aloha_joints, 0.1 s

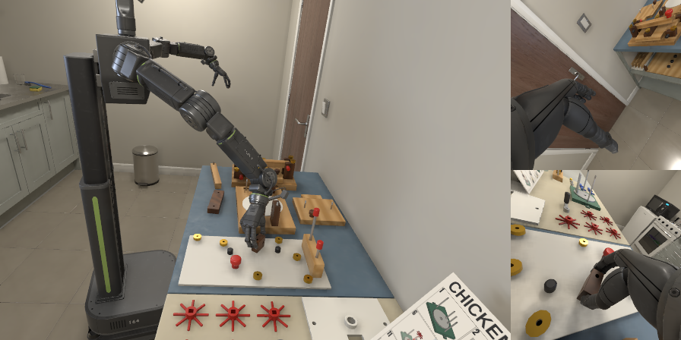R joints 67 50 -123 48 78 -66 160, 428 -596 898, 16 -20 -97, -77 -64 0, 39, tips 13 11 105, 20 63 106, 6 63 105, -8 33 51, -17 33 46. L joints 109 73 -116 60 129 -64 -58, 532 532 1203, 0 0 -100, -82 57 0, 81, tips 13 10 103, 18 -89 104, 3 -90 105, -11 -90 102, -24 -88 86. Torso joints 911. Base. Camera 137 -1272 1469, 32 85 -41, 94 -31 10
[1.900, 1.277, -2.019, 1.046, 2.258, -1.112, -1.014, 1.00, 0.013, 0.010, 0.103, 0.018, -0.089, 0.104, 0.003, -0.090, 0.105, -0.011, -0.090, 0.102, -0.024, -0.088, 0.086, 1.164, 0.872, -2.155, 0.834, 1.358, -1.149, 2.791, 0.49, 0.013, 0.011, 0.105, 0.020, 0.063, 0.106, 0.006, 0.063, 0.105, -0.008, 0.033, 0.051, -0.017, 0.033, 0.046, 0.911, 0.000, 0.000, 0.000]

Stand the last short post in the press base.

[1.901, 1.277, -2.019, 1.047, 2.258, -1.112, -1.014, 1.00, 0.013, 0.010, 0.103, 0.018, -0.089, 0.104, 0.003, -0.090, 0.105, -0.011, -0.090, 0.102, -0.024, -0.088, 0.086, 1.201, 0.903, -2.160, 0.890, 1.339, -1.172, 2.805, 0.30, 0.014, 0.027, 0.103, 0.019, 0.055, 0.104, 0.005, 0.055, 0.103, -0.008, 0.033, 0.049, -0.017, 0.033, 0.044, 0.911, 0.000, 0.000, 0.000]
